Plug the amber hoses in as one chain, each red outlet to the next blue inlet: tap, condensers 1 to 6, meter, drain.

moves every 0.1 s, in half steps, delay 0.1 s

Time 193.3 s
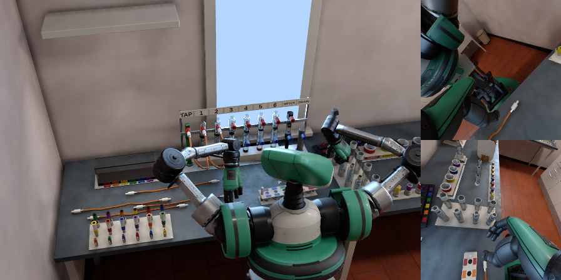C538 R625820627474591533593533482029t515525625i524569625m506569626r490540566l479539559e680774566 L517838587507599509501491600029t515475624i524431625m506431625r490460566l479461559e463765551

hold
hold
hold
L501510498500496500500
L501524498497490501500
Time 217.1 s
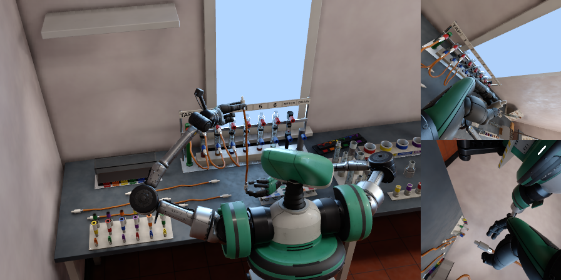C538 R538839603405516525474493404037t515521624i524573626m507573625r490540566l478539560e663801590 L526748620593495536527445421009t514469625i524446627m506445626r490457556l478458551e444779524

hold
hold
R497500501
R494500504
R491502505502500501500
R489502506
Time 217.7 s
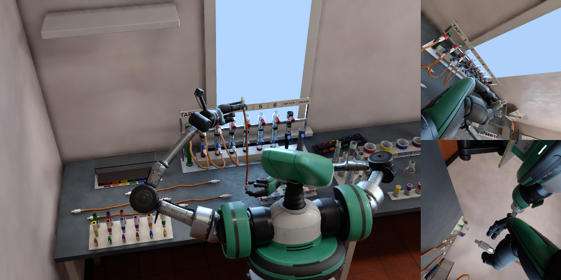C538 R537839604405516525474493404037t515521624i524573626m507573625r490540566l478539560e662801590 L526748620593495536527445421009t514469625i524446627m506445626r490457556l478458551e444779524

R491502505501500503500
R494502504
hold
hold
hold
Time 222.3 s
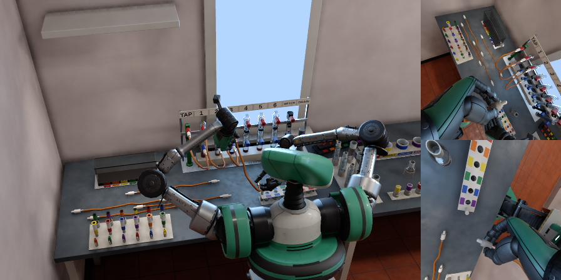C538 R547836607418558494557577471010t515532624i524557626m507558625r490542556l478542551e644760587 L519776603555564554576435499009t514470625i527447626m506446626r490457556l478458551e452765532

R492478534531486483500 L503538523478498516500e528476532
R488474536533486484500 L505538528478500516500e531474533
R485476539533486484500e467484496 L506542531478500516500
R483474543533486484500e467492501 L508542536477502518500
R482474545531488485500e463486495 L509544539479506519500
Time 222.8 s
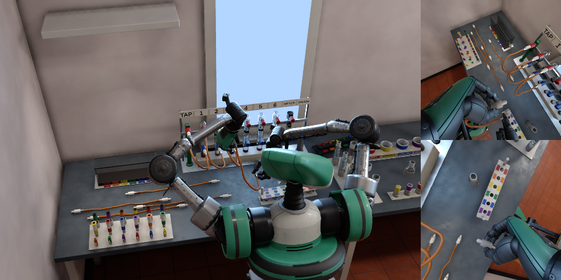C538 R544831617429570503570571501010t515532624i524557626m507558625r490542556l478542551e634753585 L520788610543581539585449512009t514470625i527447626m506446626r490457556l478458551e461759543

R480472546531488485500e458482492 L513546541479508519500
R480474539527488488500e466492498 L511542535482506516500
R485480528521492492500e479500502 L508530526486504511500e532492532
R493490516513496495500e489504504 L506518516492502508500e521492516
R497494507t504516495i497490496m499494497r500501499 Le509494504
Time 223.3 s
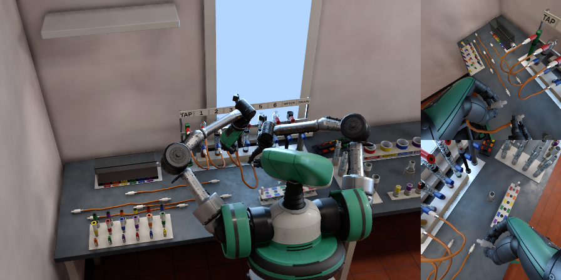C538 R540826627435575512576562521010t514532624i524556626m507558625r490542556l478542551e627751585 L522797618534591524591462514009t514470625i527447626m506446626r490457556l478458551e470758553

Rt504515495
Ri498490496
hold
hold
B502499500
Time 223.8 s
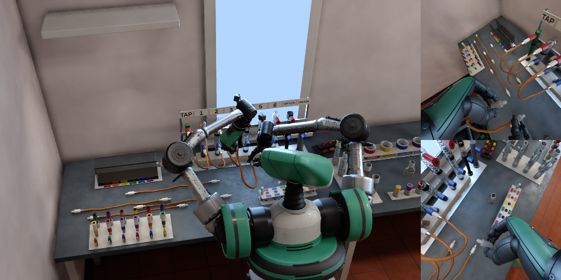C538 R540826627435575513576561522011t514532624i524556626m506558625r490543556l478542551e627752585 L523798618534591524592462514009t514470625i527447626m506446626r490457556l478458551e471757553

B507497500
R500498500 B515494500
B522491501
B528489501
B532488501
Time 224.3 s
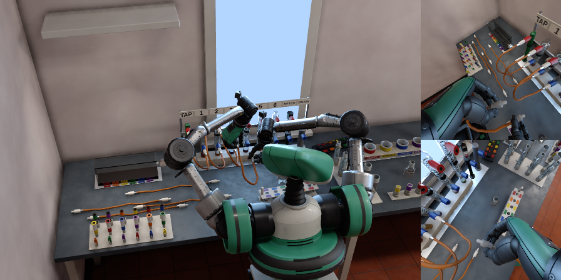C538 R542825635435575513576561522011t514532624i524556626m506558625r490543556l478542551e628752594 L524797627534591524592462514009t514470625i527447626m506446626r490457556l478458551e472757561

B535487500
B534486500
B532487501
B527489501
B521492500
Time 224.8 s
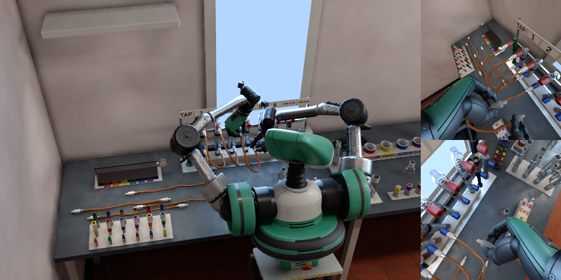C538 R545826654435575512576562522011t514532624i524556626m506558625r490543556l478542551e632752612 L528798645533591524592463515009t514470625i527447626m506446626r490457556l478458551e476757579

B514495500
hold
hold
hold
hold
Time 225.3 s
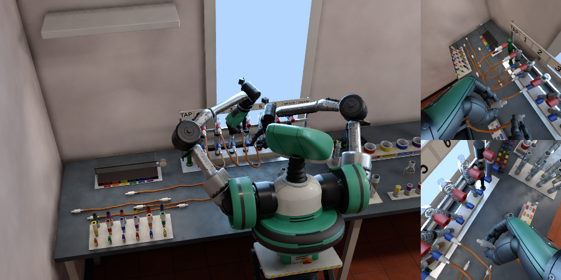C538 R546825657435575512576561522011t514532624i524556626m506558625r490543556l478542551e632752616 L528797648534591524592462515009t514470625i527447626m506446626r490457556l478458551e477757583

hold
hold
hold
hold
hold
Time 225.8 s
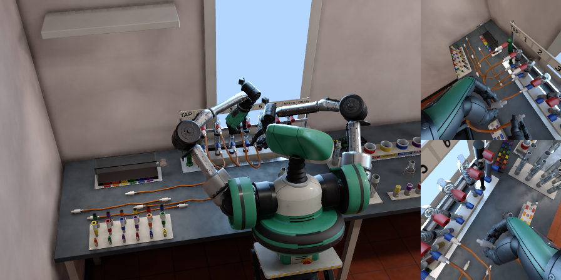C538 R546826657435575512576561522011t514532624i524556626m506558625r490543556l478542551e632752616 L528798649534591524592462515009t514470625i527447626m506446626r490457556l478458551e477757583

R499510502498500499500 L498510504498498499500
R499524508494502499500t504515496i497489496 L497524512494494499500
R497546516487504499500 L494544524488490497500e516502518
R496562524484506497500 L492560534483488495500e524504526
R495574531479506497500 L490568543481486494500
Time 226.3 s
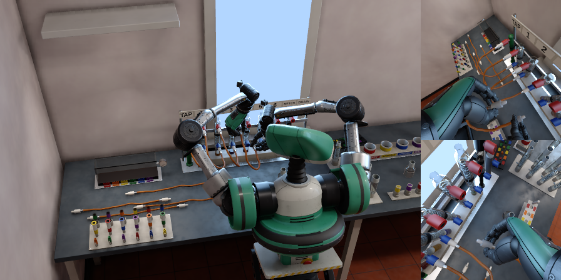C538 R545834660437577508577562515011t514532624i524556626m506558625r490543556l478542551e629757620 L527806653534592519589462523009t514470625i527447626m506446626r490457556l478458551e479758586

R492574534479504497500 L488570552481486494500
R493560536484502497500e479570537 L488558552482488496500
R494542534487502499500t505517495e486566531 L491542546486494496500
R497524527492502499500t505518494i497488495e490552522 L494524533492496499500
R497510516496502500500e492532514 L496510520
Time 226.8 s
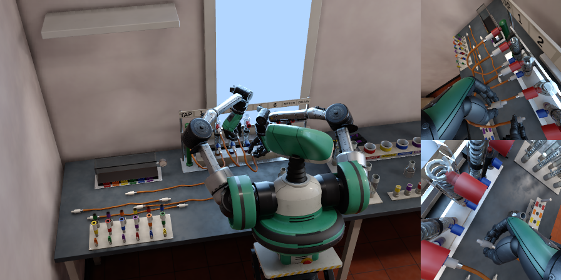C538 R543848669438579499578562504011t515532624i524556626m506558625r490543556l478542551e624773628 L525819665537593508586463536009t514470625i527448626m506446626r490457556l478458551e487766597

R498504505498500499500 L499502508500500500500
L499500502
hold
hold
R499498506 L500498504
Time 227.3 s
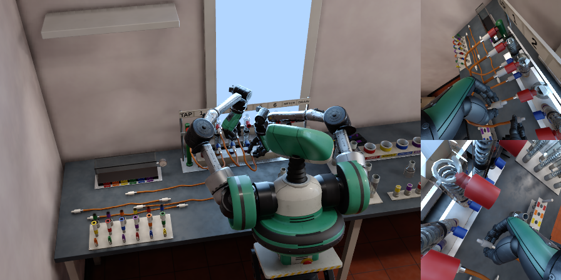C538 R543849670439579498579561504011t515532624i523556626m506558625r490543556l478542551e623775629 L524820666537593508585463536009t514470625i527448626m506446626r490457556l478458551e488767598

R499498513 L499498513
R496498520497498501500 L497498523
R495498526 L494500528
R495498526498498499500 L493500525
R496500520 L496500520
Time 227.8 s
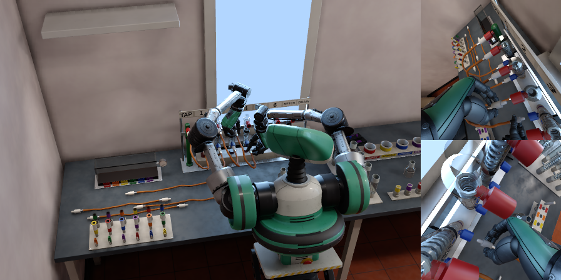C538 R542849675438579496579562504011t515532624i523556626m506558625r490543556l478542551e620778629 L523820671537593508586463536009t514470625i527448626m506446626r490457556l478458551e491769601

R496498514 L498498514
R498498510 L499498508
R499498508 L499498506
R499500506 L500500504
hold
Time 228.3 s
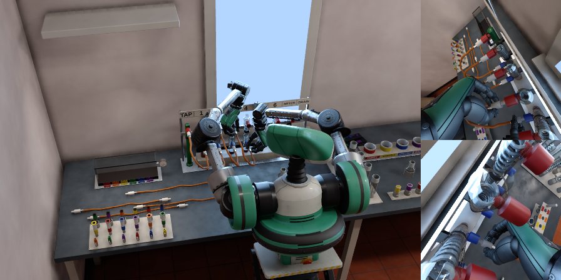C538 R542849678439579496579561504011t515532624i523557626m506558625r490543556l478542551e618779630 L523820674537593508586463536009t514470625i527448626m506446626r490457556l478458551e494769602

Rt503517495 L500500500
Rt504518494i498487495m500493497
hold
Rt504523492i498485494m499491496r500500501 L499498502499498502500t504468488i493515494m499514493r500500501
R498496505502500495500t506537482i496478489m499484492l500499501 L500498504499498506500t507454476i491522489m498521487l500501501
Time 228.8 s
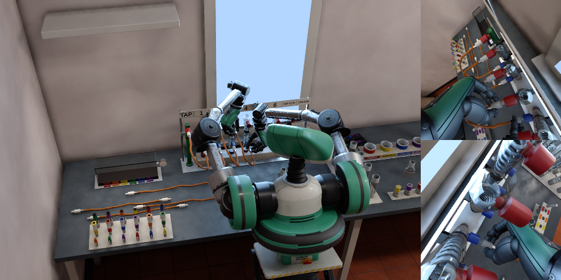C538 R542849678439579496579561504010t514532624i524556626m506558625r490543556l478542551e618779630 L523820674536593508585463537008t513470625i525447626m506446626r490457556l478458551e494770602

R496496509504500491500t509549469i493471483m498477486 L500498509500500511500t510446467i491528485m498526483
R494496513504500486500i493470483 L501498513498500514500t511446466i492529484
R494494515503500488500m497476486l501500499 L502498516497500512500r500500499l500499499
R494496519500500504500r499501499 L499502517501500498500t511446465i491530483m497528482
R496500520497500521500 L495504515504500482500
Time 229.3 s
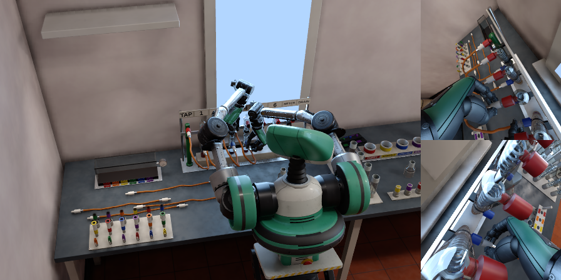C538 R541849680444583497583556505009t514534624i524557626m506559625r490543556l478541551e612780629 L523819676530595506588470537007t512468624i525447626m506445626r490457556l478458551e500770605

R497498521496500529500 L495502517508500473500
R496498520496500529500 L496502518507500470500
R494498519497500531500t509547469i494472485m499475484 L498504519507500470500
R494496519497500527500 L499502517508500473500
R494494519501500507500 L501500518504500495500
